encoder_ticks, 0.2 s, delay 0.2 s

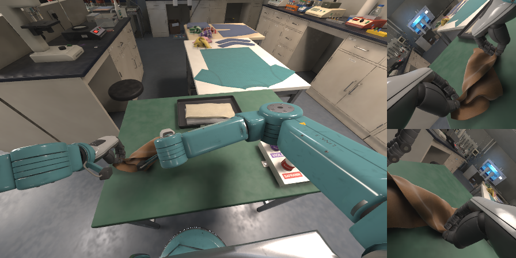R joints 84 9 -95 110 28 -94 94, 470 45 815, 10 0 -99, 99 12 10, 1, tips 15 39 123, 21 54 125, 4 55 124. L joints 88 67 -93 144 37 -75 78, 428 214 852, 2 0 -100, -99 11 -2, 0, tips 16 -42 123, 21 -56 125, 4 -53 124. Torso joints 214. Base. Head -8 50. Camera 184 -11 1263, 64 -9 -77, -14 -99 0
3002,2149,964,3302,2362,982,3122,1,15,39,123,21,54,125,4,55,124,3051,2806,995,3685,2467,1192,2934,0,16,-42,123,21,-56,125,4,-53,124,214,0,0,2048,1958,2616

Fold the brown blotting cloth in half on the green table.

3011,2151,980,3312,2379,970,3114,0,16,45,121,21,50,123,4,53,124,3066,2805,1008,3685,2493,1185,2926,0,16,-50,120,20,-48,122,4,-51,123,214,0,0,2048,1956,2616
